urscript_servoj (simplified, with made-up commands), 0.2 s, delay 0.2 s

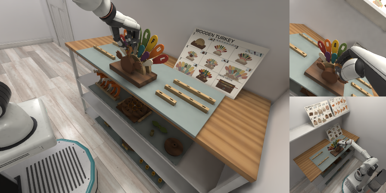R joints 12 -13 114 23 45 -55, 593 -1 1045, 19 11 -97, 95 21 21, 12, tips 24 75 168, 30 110 179, 6 108 178, -14 57 94, -30 56 85. Torso joints 364. Base. Camera 245 -550 1297, 54 54 -65, 78 -62 12
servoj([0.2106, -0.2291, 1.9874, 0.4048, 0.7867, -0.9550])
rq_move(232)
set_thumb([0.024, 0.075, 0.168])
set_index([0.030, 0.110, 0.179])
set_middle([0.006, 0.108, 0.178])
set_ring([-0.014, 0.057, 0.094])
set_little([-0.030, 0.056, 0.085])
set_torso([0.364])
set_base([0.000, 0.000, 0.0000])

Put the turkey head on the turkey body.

servoj([0.2124, -0.2276, 2.0002, 0.4196, 0.7741, -0.9663])
rq_move(255)
set_thumb([0.025, 0.092, 0.159])
set_index([0.030, 0.104, 0.178])
set_middle([0.006, 0.098, 0.175])
set_little([-0.030, 0.056, 0.084])
set_base([0.000, 0.000, -0.0002])
